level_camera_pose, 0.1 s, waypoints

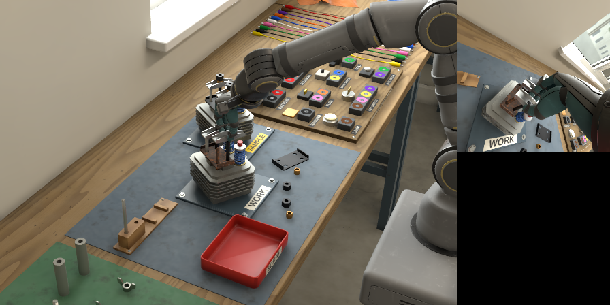R 9 730 1172, 0 100 0, -47 0 88, 14, tips 13 26 104, 17 53 105, 3 53 105. Base. Camera 887, 1 55 83, 100 -2 0
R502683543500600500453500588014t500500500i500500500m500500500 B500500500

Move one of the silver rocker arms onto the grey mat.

R499679537500600500453500588001t501515495i500490496m501492497
